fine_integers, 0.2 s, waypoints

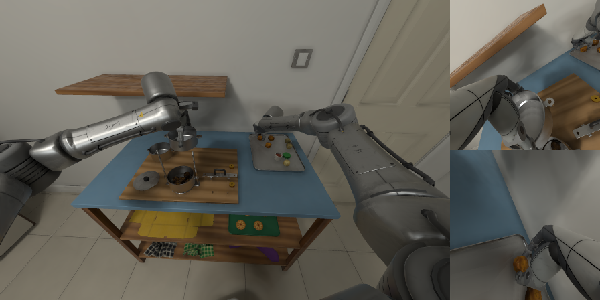R 875 -435 24, 7 -26 -96, 97 25 0, 18, tips 14 24 134, 17 70 135, 7 47 72, -11 44 64. L 678 11 227, 1 -1 -100, -98 17 -1, 104, tips 8 14 131, 26 -114 134, 7 -111 135, -11 -109 131. Base. Head -14 38. Camera 141 -22 553, 76 -19 -62, -24 -97 0
87488,-43512,2388,17779,23019,-2430,1800,1427,2411,13353,1683,6951,13497,737,4709,7239,-1056,4446,6400,67792,1084,22663,-20168,24062,-214,10370,820,1450,13123,2568,-11376,13441,676,-11081,13498,-1117,-10861,13098,0,0,0,-2413,6616

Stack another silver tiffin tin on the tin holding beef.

87536,-43530,2428,17776,23038,-2510,342,1409,2922,13292,1744,6512,13373,730,4709,7228,-1054,4449,6391,64583,3758,25214,-20459,23810,-21,9466,420,-552,13323,2342,-9112,13927,657,-9307,13523,-1096,-9870,13230,-2,4,-2,-2411,6616
